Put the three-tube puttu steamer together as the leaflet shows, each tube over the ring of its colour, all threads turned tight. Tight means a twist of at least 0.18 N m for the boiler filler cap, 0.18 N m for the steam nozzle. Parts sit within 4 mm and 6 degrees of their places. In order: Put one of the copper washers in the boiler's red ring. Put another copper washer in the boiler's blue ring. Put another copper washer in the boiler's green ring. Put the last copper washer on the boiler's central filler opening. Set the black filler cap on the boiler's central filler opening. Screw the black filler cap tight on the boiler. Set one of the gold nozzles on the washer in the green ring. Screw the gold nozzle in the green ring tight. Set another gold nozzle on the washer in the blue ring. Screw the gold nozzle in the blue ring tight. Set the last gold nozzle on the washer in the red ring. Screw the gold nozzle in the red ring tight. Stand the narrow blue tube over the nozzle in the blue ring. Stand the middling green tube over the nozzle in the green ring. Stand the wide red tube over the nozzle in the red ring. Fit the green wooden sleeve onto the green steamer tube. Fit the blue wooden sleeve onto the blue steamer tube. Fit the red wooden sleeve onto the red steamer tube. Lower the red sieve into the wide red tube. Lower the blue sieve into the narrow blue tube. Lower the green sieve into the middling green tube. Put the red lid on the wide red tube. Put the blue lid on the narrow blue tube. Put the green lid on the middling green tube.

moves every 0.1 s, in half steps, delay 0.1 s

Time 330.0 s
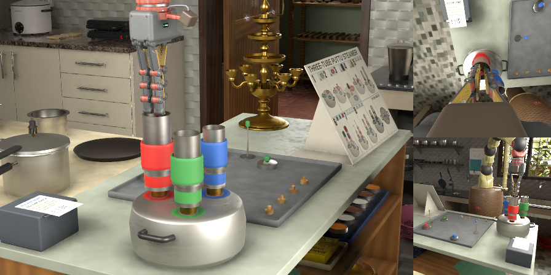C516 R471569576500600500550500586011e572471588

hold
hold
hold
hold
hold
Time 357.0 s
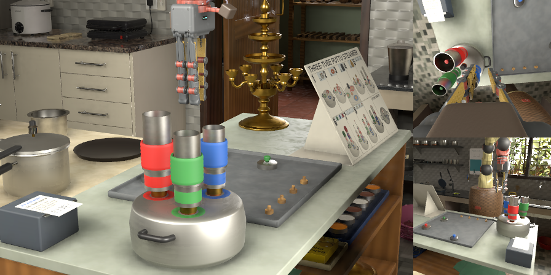C516 R489569597500600499551501586032e587459597

R513522610
R514526609
R515526607
R515526607
R512526608
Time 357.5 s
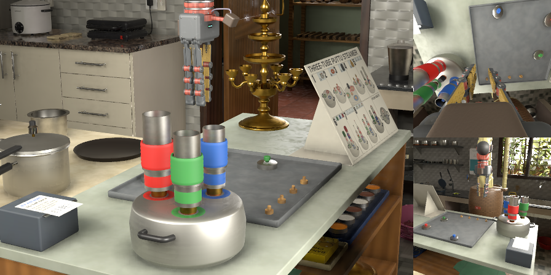C516 R492576626500600499551501586032e585462610

R512528608
R512530608
R515530607
R513530606
R513530606
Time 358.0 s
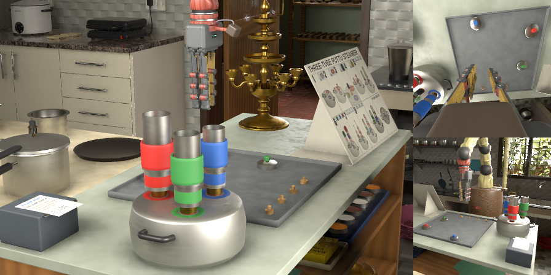C516 R494584655500600500550500586032e582468623

R513534604
R513536604
R513538604
R513540604
R512544601500502500500
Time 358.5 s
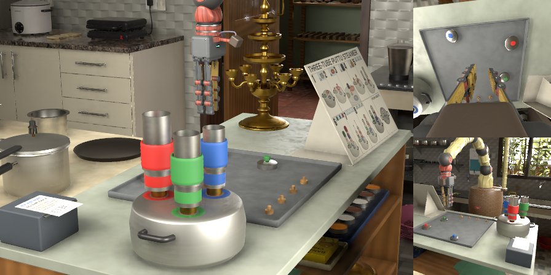C516 R496594684500600500550500586032e578478638

R511546599
R513552595
R513558591
R509562574
R509562554
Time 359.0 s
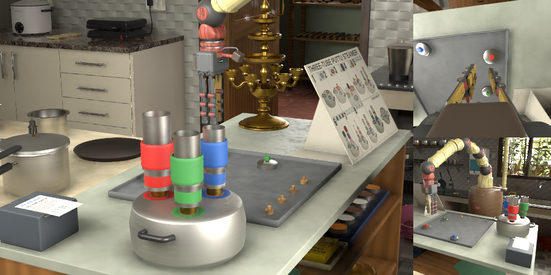C516 R499608710501600499551501586032e575494654

R505550528
R502534510
R501518498
R502508496
hold
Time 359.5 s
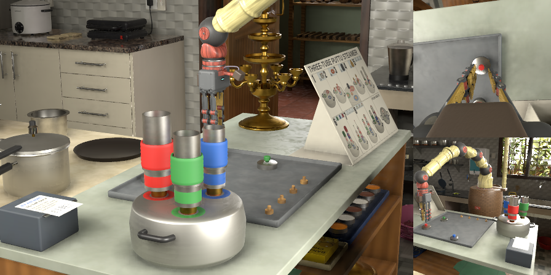C516 R500621719500600499551500586032e573504660

hold
hold
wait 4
R502498496
hold
hold
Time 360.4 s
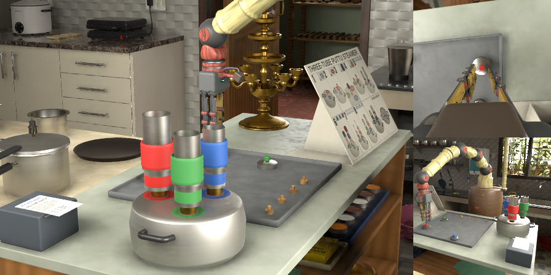C516 R499622718500600500551500586032e573504660

R501496498
hold
R503498499
R503512499
R502528501
R502536501
R502530501
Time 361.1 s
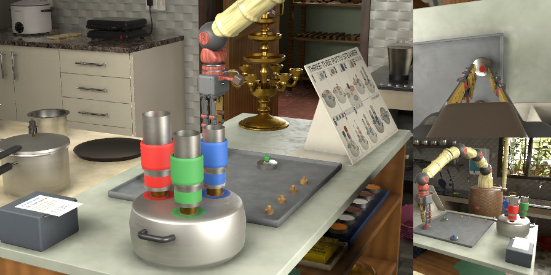C516 R499625718500600500551500586032e572507661

R503514499501498503500
hold
hold
R501496498500500500477
R501498498
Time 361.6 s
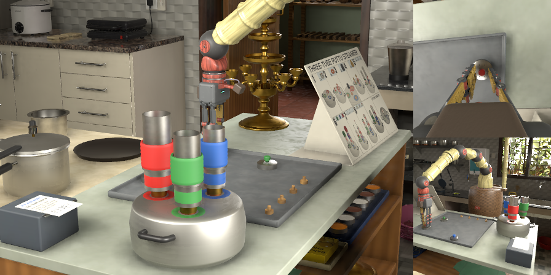C516 R499629718499600500551500586032e572509661

hold
R503496499
hold
hold
hold
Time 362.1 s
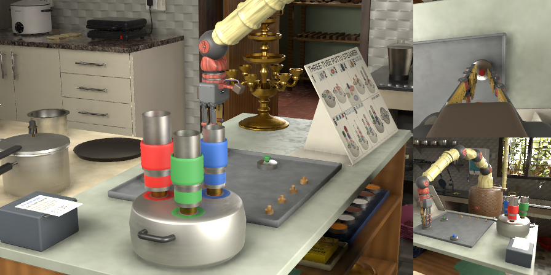C516 R499629718500600500551500586025e572509661

hold
hold
hold
R503496499500500500504
hold
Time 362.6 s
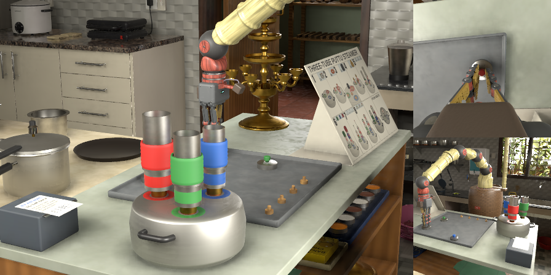C516 R499629718500600500551500586015e572509661

hold
hold
hold
hold
R502480495
R499460488
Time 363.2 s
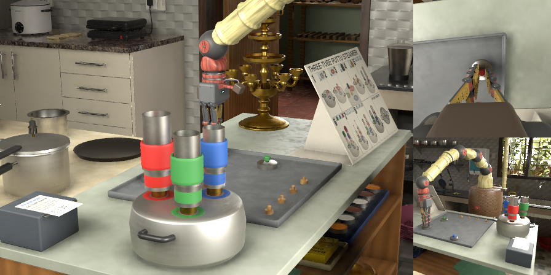C516 R499629718500600500551500586015e572509661

R494440469
R491432446
R486428426
R482430416
R483438410
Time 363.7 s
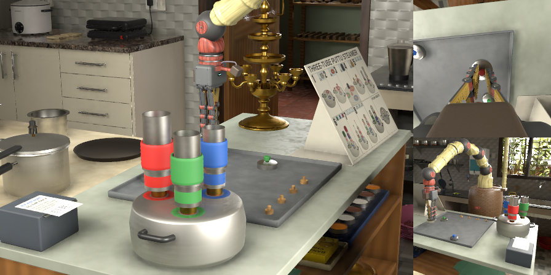C516 R496614706499600500551500586015e573497654

R482442407
R482444407
R481442409
R482444407
R480446406
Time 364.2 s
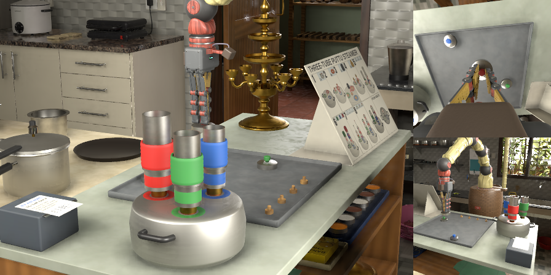C516 R491599681499600500551500586015e574483639

R481450404
R480450406
R483450405
R483448405500500500500
R481450404
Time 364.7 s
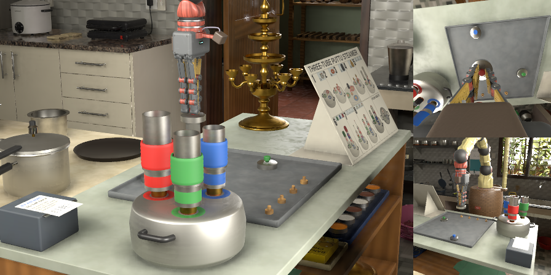C516 R485587655499600500551500586015e576474625

R481452404
R481452404
R483452405
R483454405
R481452404
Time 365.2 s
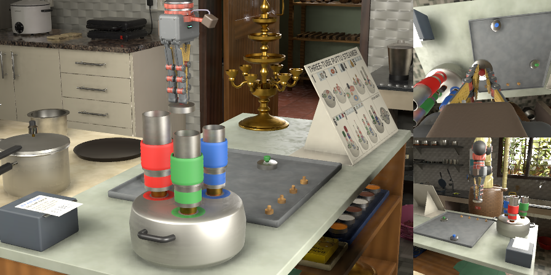C516 R480575629500600501551500586015e577468612

R481454402
R481456402
R481456402
R481456402
R481460402
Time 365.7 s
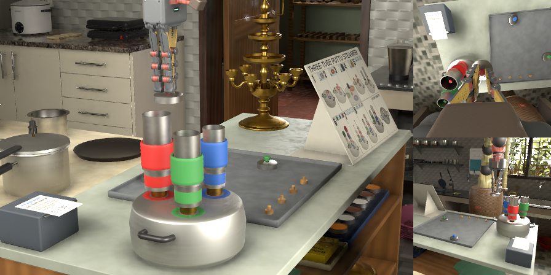C516 R474563602500600501551500586015e576467600

R481464402
R483470410
R485482424
R492496448
R499508473
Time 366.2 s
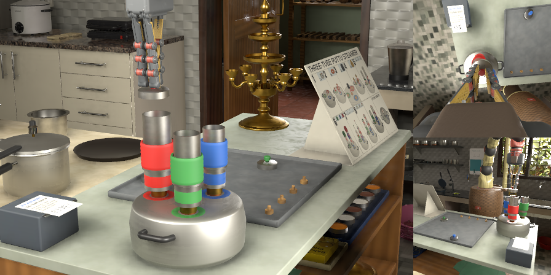C516 R469557578500600500550500586015e573469590

R501508492
R503504499
hold
hold
hold
